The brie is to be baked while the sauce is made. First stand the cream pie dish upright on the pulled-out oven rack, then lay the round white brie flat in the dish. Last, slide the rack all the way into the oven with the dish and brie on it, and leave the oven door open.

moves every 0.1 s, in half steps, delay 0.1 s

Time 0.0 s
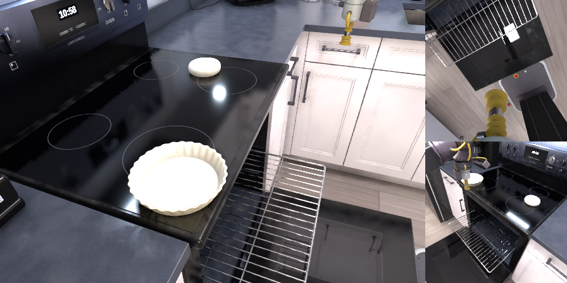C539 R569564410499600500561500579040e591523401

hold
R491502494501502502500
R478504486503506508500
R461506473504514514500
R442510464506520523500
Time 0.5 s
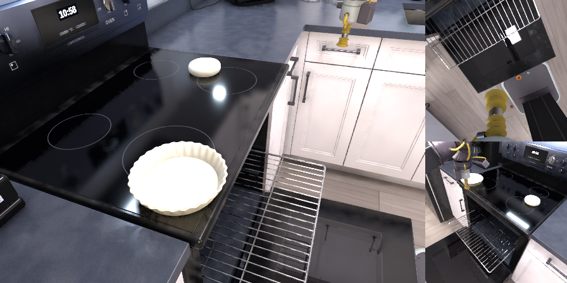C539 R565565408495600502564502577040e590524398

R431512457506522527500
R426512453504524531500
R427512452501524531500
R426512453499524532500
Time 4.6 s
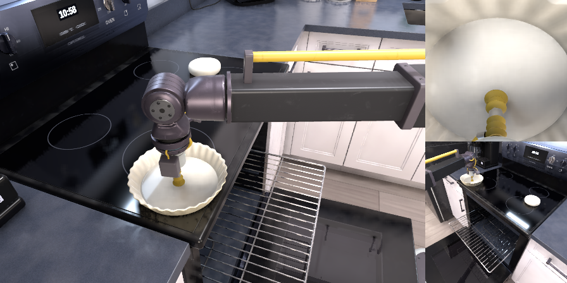C539 R478609354500600500598500481000e503559353

R552432506500520500500
R583446512500522500500
R605468514500524500500
R614484516500526500500
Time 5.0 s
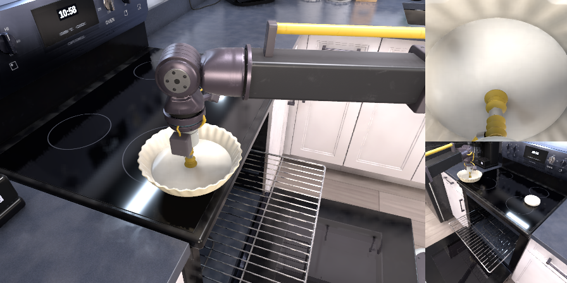C539 R490597355500600500595500468000e517550355

R616494516500526500500
R616496519500526500500
R616500519500526500500
R614504520500526500500
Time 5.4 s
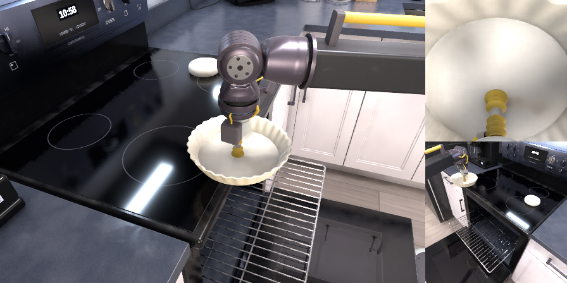C539 R513596359500600500587500451000e541550358

R611516522500526500500
R603530528499526498500
R589552537499526498500
R574570542500526500500
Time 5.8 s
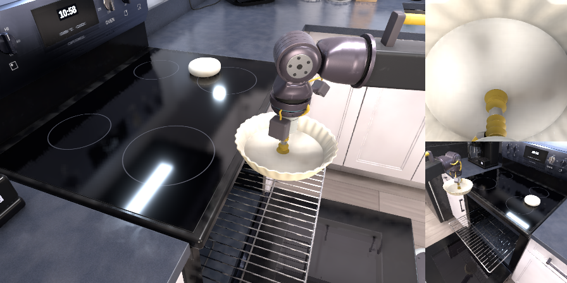C539 R535601364500600500577500436000e561556363

R552588545500526500500
R531596547500526500500
R514600546500526500500
R507600546502526499500
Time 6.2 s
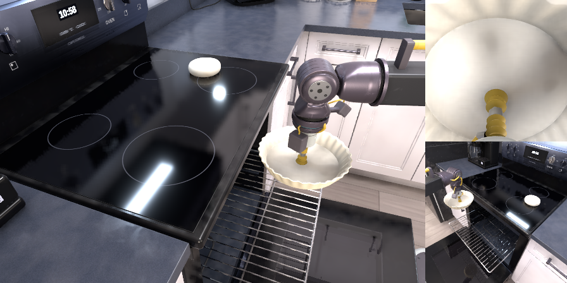C539 R544620373500600500564500423000e569573371

R500602548502526499500
R496600548500524500500
R493602550500526500500
R493602550500526500500
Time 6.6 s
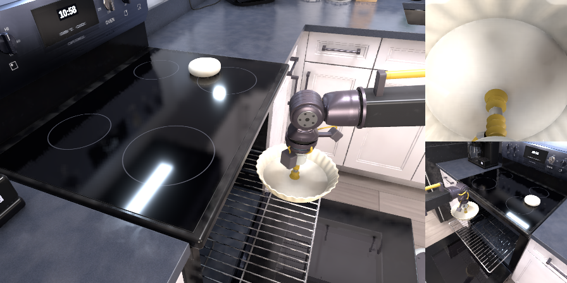C539 R544641383500600500549500413000e568591380

R492600549500526500500
R490600547500526500500
R490600547500526500500
R489604545500526500500
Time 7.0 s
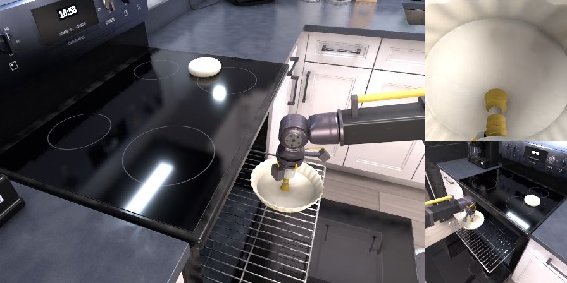C539 R542662393500600500532500405000e565609388

R491604540500524500500
R493602533500524500500
R496592522500518500500
R499576513500512500500
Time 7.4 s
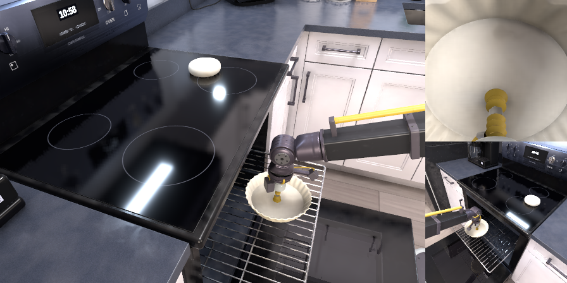C539 R540683400500600500515500401000e562628395

R500556507
R501536502
R500516500
hold
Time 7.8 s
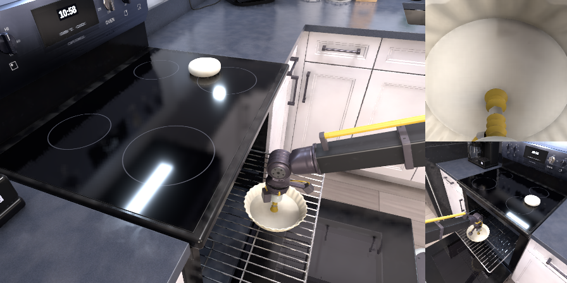C539 R540694402500600500512500401000e562636395

hold
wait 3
R500500500
R500504500
R500506500
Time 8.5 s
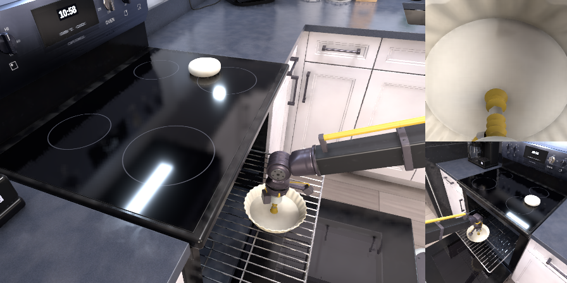C539 R540695402500600500512500401000e561637395

R500506500
R500506500
R500506500
R500504500
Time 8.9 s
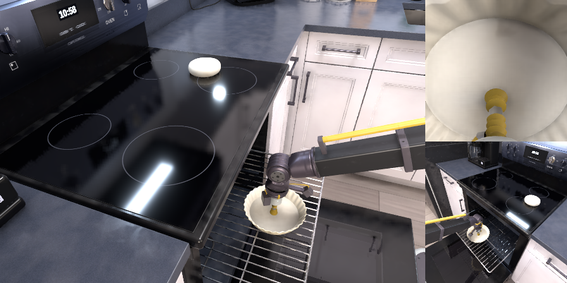C539 R540697402500600500512500401000e561639395

R500504500
R500506500
R500506500
R500506500
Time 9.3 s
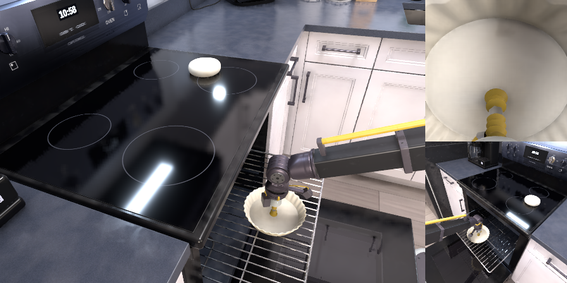C539 R540699402500600500512500401000e561640395

R500496500
hold
hold
hold
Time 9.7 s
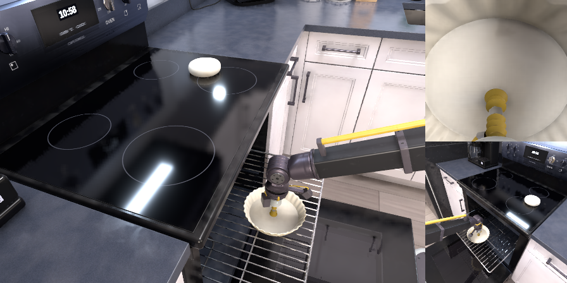C539 R540699402500600500512500401000e561640395

hold
hold
R502498499
R502500499
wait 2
R501502502500500500530
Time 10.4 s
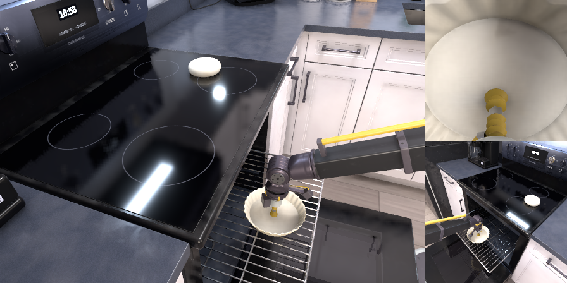C539 R540699402500600500512500401000e561640395

hold
hold
hold
R500498500
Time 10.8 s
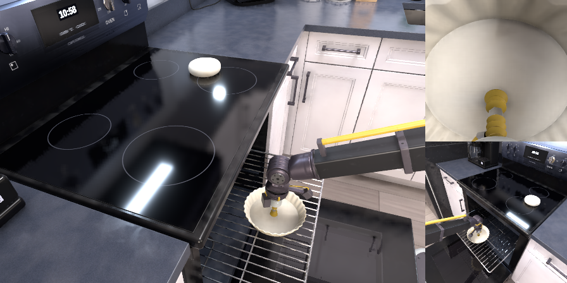C539 R540699402500600500512500401040e562640395

R499490498
R500480500
R500462500501500502500
R501442502502500506500
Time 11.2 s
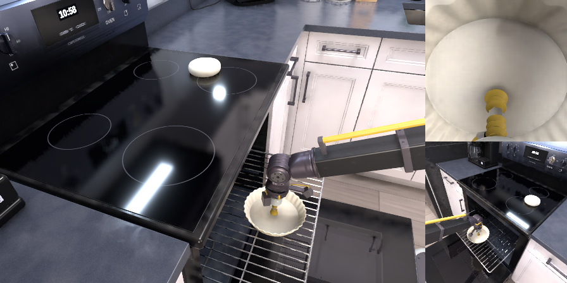C539 R540695402500600500512500401040e562637395

R503416505507500517500
R507398510509500528500
R511388517512500536500
R513388520513500537500
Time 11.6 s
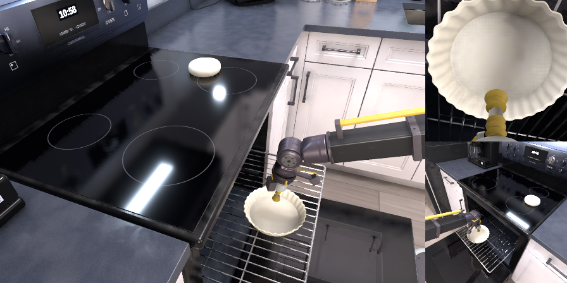C539 R541676404483598505511507401040e571620394

R517388522513500537500
R517386525512500533500
R518388527509502521500
R515388526
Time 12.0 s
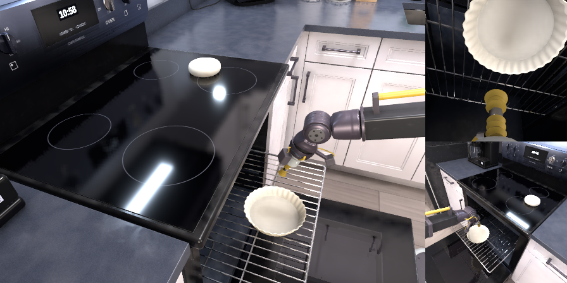C539 R544653408463592513508517402040e585603395

R514388524503500501500
R514388524
R515390526502500499500
R513390530
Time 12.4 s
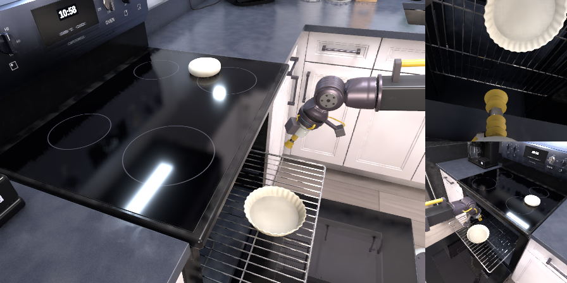C539 R547631414463592514508518402040e588583398

R508390533503500501500
R501390538
R494394542504502499500
R486396548
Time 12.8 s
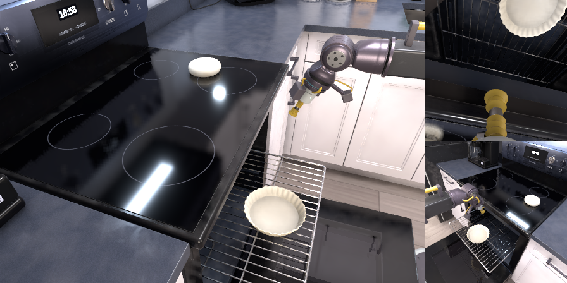C539 R548609421463592515508520402040e589565404

R477404556
R467412563503500501500
R453426570
R442442575504500499500
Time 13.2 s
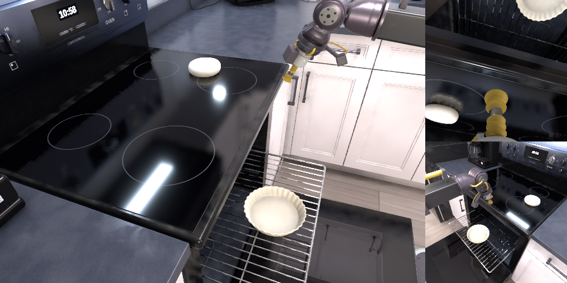C539 R541591433463591517507521403040e582550414

R429462581
R421480579504502502500
R416492580
R416498580504500502500
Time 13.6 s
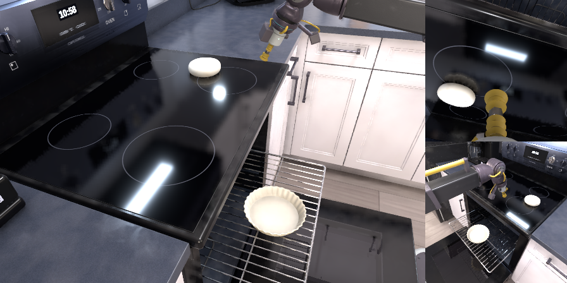C539 R526585449463591519507523403040e566545428

R413500579
R414502576501500497500
R415502578493500486500
R416504580487500473500
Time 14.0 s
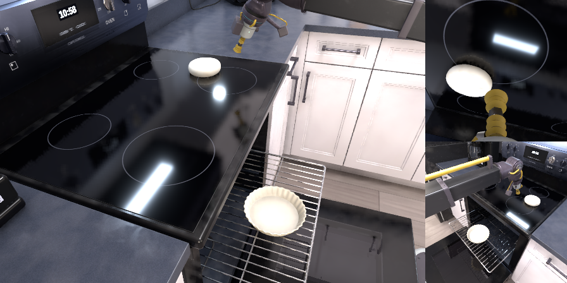C539 R509586464466592519508522403040e547544444

R417512577482500466500
R419522573482500466500
R428534565482500469500
R440542554483500471500
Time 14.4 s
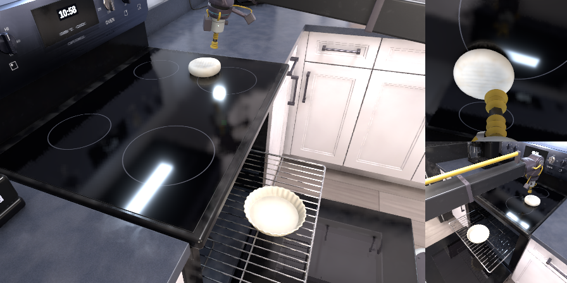C539 R492590479488599507511508401040e520544463

R459542537487500477500
R478534522492500484500
R494518509
R499506503
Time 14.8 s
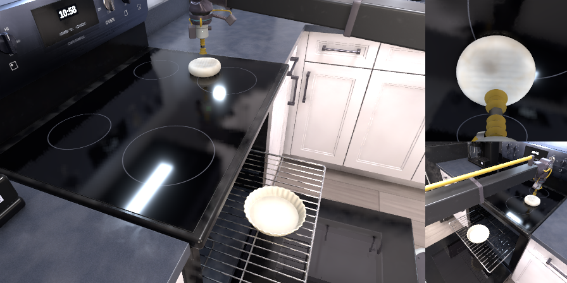C539 R487596484500600500512500401040e508550472

hold
hold
R500514500500500500460
R503528501
R506536501
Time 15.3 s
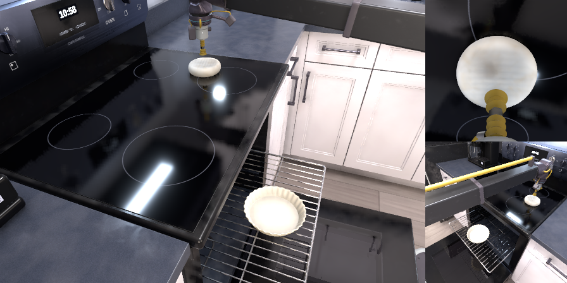C539 R487598484500600500512500401040e508552472

R506532501
R503524501
R500516500
R500508500
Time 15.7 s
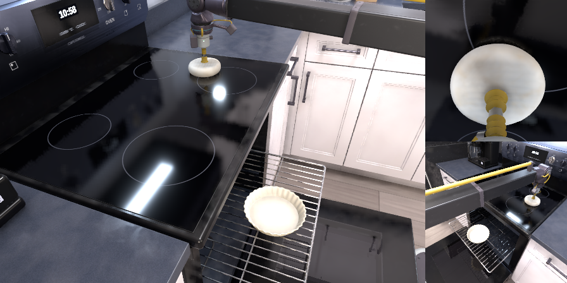C539 R488604485500600500512500401000e509557472

hold
hold
R499494498
R501478497
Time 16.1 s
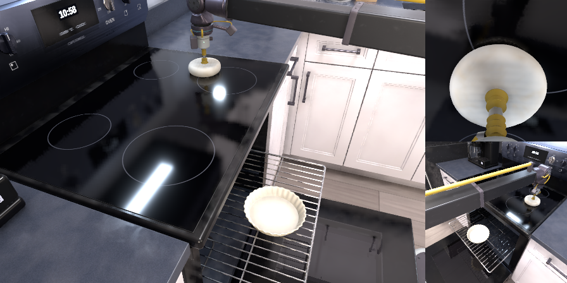C539 R488604485500600500512500401000e509557472

R506454491
R519436482
R541438461
R562452437
